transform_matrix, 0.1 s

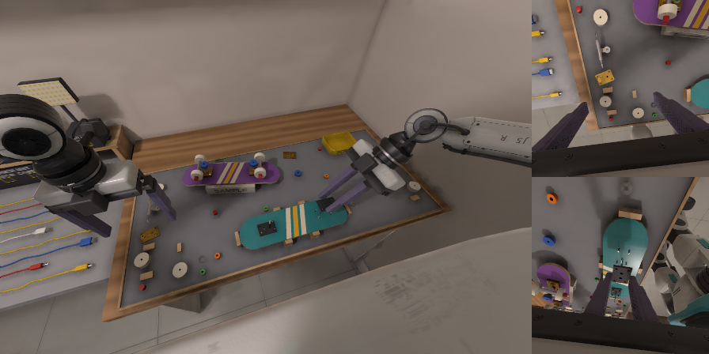R 351 -254 906, 0 57 -82, -100 0 0, 33. L 400 200 948, 0 0 -100, 0 -100 0, 128. Base. Camera 142 -21 1349, 59 -17 -79, -28 -96 0
right matrix: 0.005 -1.000 0.001 0.351 -0.819 -0.004 0.574 -0.254 -0.574 -0.004 -0.819 0.906; gripper: 0.033
left matrix: 1.000 -0.001 0.000 0.400 -0.001 -1.000 0.001 0.200 0.000 -0.001 -1.000 0.948; gripper: 0.128
base: 0.000 0.000 0.000

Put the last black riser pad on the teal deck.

right matrix: 0.012 -1.000 -0.004 0.350 -0.819 -0.013 0.574 -0.255 -0.574 -0.004 -0.819 0.901; gripper: 0.023
left matrix: 1.000 0.000 0.000 0.400 0.000 -1.000 0.001 0.200 0.000 -0.001 -1.000 0.947
